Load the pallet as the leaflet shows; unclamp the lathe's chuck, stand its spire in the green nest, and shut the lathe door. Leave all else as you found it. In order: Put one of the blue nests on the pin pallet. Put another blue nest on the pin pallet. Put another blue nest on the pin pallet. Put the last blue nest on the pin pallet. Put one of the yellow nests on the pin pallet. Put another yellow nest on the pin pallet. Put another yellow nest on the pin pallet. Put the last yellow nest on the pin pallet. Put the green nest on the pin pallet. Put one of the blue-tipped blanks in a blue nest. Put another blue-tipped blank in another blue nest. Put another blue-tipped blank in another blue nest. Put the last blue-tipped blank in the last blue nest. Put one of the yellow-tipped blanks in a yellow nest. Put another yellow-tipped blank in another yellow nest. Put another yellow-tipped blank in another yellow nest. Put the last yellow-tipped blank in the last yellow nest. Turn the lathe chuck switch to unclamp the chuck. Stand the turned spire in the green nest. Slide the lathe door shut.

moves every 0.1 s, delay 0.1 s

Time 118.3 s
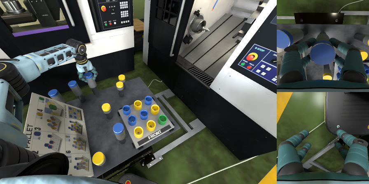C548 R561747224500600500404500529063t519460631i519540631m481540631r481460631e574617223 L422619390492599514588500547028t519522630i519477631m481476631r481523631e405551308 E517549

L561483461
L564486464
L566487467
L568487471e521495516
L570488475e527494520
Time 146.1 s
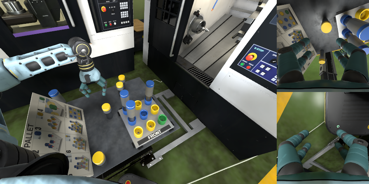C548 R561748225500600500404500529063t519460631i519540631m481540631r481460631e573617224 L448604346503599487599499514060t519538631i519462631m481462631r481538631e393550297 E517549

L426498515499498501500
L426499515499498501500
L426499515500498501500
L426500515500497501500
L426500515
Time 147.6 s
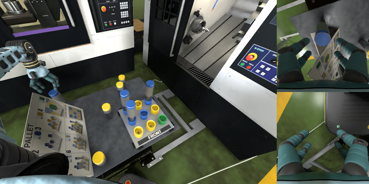C548 R561747224500600500404500529063t519460631i519540631m481540631r481460631e573617224 L375614362505599485597499522060t519538631i519462631m481462631r481538631e393551296 E517549

hold
hold
L501507499500500501500
L501517499
L502528499
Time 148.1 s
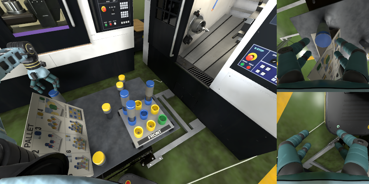C548 R561747225500600500404500529063t519460631i519540631m481540631r481460631e573617224 L374614362504599486598499522060t519538631i519462631m481462631r481538631e393552296 E517549

L501535499
L501534498
L501529498
L500518498
hold
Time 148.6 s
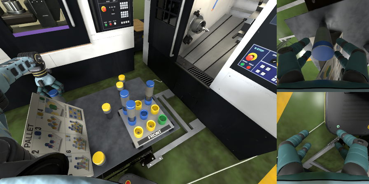C548 R561747224500600500404500529063t519460631i519540631m481540631r481460631e574617224 L375627362503599485598500522060t519538631i519462631m481462631r481538631e395555299 E517549

hold
hold
L501499499
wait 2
Lt500494500i500506500m500506500r500494500
Lt500488500i500512500m500512500r500488500
Lt500488500i500512500m500512500r500488500
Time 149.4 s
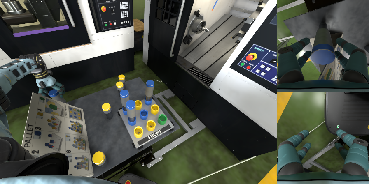C548 R561747225500600500404500529063t519460631i519540631m481540631r481460631e573617224 L374630362503599485598500522058t519537631i519463631m481463631r481538631e395556299 E517549

Lt500488500i500512500m500512500r500488500
Lt500489500i500511500m500511500r500488500
Lt500494498i500508498m500508498r500492498
Lt500485494i500523491m500523492r500478492
Lt500476488i500537481m500536481r500465482
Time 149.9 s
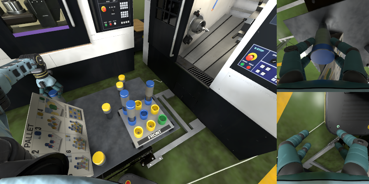C548 R561747225500600500404500529063t519460631i519540631m481540631r481460631e573617224 L374629362503599486598500522033t519524632i519475632m481475631r481525631e395556299 E517549

Lt500474488i500538480m500538480r500463481
Lt499481492i500530486m500530486r500471487
Lt499484495i500526489m500526490r500475490
hold
Lm500526489
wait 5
L501497498
hold
hold
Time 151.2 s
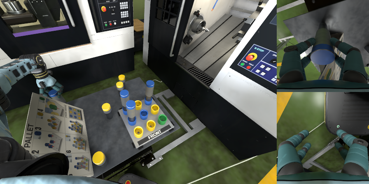C548 R561747224500600500404500529063t519460631i519540631m481540631r481460631e574617224 L374630362503599486597500522030t519523630i519476630m481477630r481523630e395556299 E517549

hold
L501489499
L501479499
L501463499t499482494i500528488m500528488r500473488
L502450498t499480492i500532485m500532485r500469485
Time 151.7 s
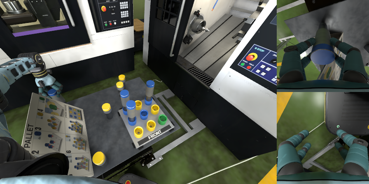C548 R561747224500600500404500529063t519460631i519540631m481540631r481460631e574617223 L375627362503599485598500522030t519523630i519476630m481477630r481523630e395556298 E517549

L502438497t499477490i500535482m500535482r500466482
L502434497t499476490i500537481m500536481r500464481
L502439498
L502450498i501537480
L502467499
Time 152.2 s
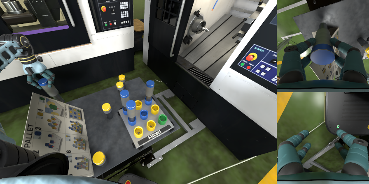C548 R561747224500600500404500529063t519460631i519540631m481540631r481460631e574617223 L375607362503599486598500522030t519522630i519477630m481477630r481523630e392550295 E517549

L502481498
hold
hold
hold
B500499499
B504494490
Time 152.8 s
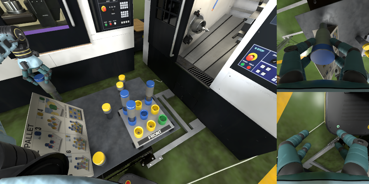C548 R561747224500600500404500529063t519460631i519540631m481540631r481460631e574617223 L375599362503599485598500522030t519522630i519477630m481477630r481523630e392548295 E517549

B510483473
B515472455
L509494501500500501500 B519463442
L509495500 B521460436
L504496498i501537480m501537480r501465481 B521461438
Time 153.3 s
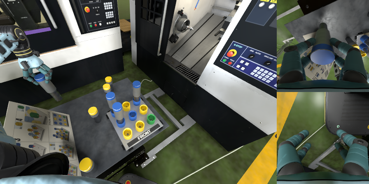C548 R563747224500600500404500529063t519460631i519540631m481540631r481460631e576617223 L376599362503599485598500522030t519522630i519477630m481477630r481523630e394548295 E517549

B517468449
B512478465
B505491484
hold
hold
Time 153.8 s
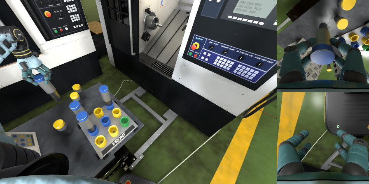C548 R559748224500600500404500529063t519460631i519540631m481540631r481460631e572617222 L374599361503599485597501522030t519523630i519477630m481477630r481523630e390548294 E517549

hold
hold
hold
hold
hold
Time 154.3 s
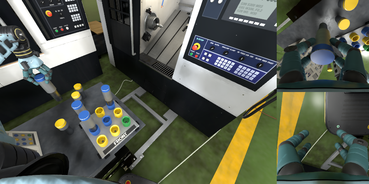C548 R561747224500600500404500529063t519460631i519540631m481540631r481460631e574617223 L375599362503599485597500522030t519523630i519477630m481477630r481523630e392548295 E517549

hold
hold
hold
hold
hold
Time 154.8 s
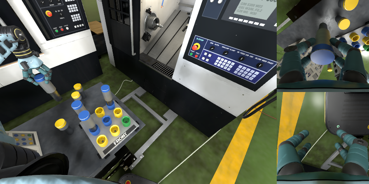C548 R561747224500600500404500529063t519460631i519540631m481540631r481460631e574617223 L375600362503599485597500522030t519523630i519477630m481477630r481523630e393548295 E517549

L505486498
L511476499500502500500
L528470502500504500500
L546471503500507500500t499477491i501537480m501537480r501464481
L561479503501510500500
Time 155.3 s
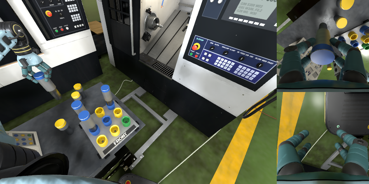C548 R561747224500600500404500529063t519460631i519540631m481540631r481460631e574617223 L377596362503599485598500521030t519522630i519477630m481477630r481523630e393547295 E517549

L568487500501511500500
L570496496500512500500
L571503491500512499500
L570508486500512499500
L569510481500512499500
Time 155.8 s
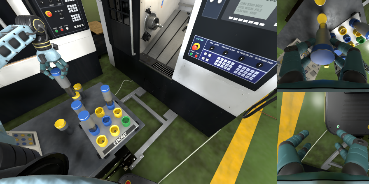C548 R561747224500600500404500529063t519460631i519540631m481540631r481460631e574617223 L403591363500599486600501506030t519523630i519477630m481477630r481523630e392547295 E517549

L567512475500512499500
L565513470500513499500t499478491i501537480m501537480r501464481
L562515465500512499500i501537480m501537480r501464481
L559516461500512499500i501537480m501537480r501464481
L555518457500511499500i501537480m501537480r501464481e500502500
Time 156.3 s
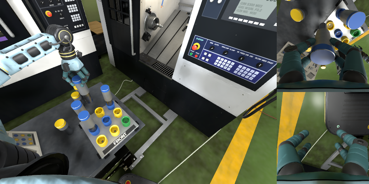C548 R561747224500600500404500529063t519460631i519540631m481540631r481460631e574617223 L426596356498599487600501490030t519523630i519477630m481477630r481523630e392549295 E517549

L551519456500511499500i501537480m501537480r501464481e501502502
L544519457500510499500i501537480m501537480r501464481e501502502
L536519462500508499500i501537480m501537480r501464481e502503503
L525519472499506499500i501537480m501537480r501464481e502503503
L515517482i501537480m501537480r501464481
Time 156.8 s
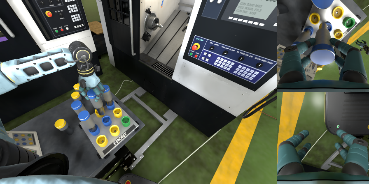C548 R561748224500600500404500529063t519460631i519540631m481540631r481460631e573617223 L448606339495599489597501474030t519523630i519477630m481477630r481523630e392550296 E517549

L508511491i501537480m501537480r501464481
Lt499478492i501537480m501537480r501464481
Li501537480m501537480r501464481
Li501537480m501537480r501464481
Li501537480m501537480r501464481
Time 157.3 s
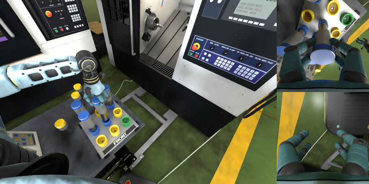C548 R561747224500600500404500529063t519460631i519540631m481540631r481460631e573617223 L452611335496599488596500471030t519523630i519477630m481477630r481523630e393551296 E517549

L501497498i501537480m501537480r501464481
Li501537480m501537480r502464481
Li502537480m502537480r502464481
L501498498i502537480m502537480r502464481
Li502537480m502537480r502464481
Li502537480m502537480r502464481
Li502537480m502537480r502464481
Li502537480m502537480r502464481
Li502537480m502537480r502464481
Li502537480m502537480r502464481
L501499498i502537480m502537480r502464481
L501504499i502537480m502537480r502464481
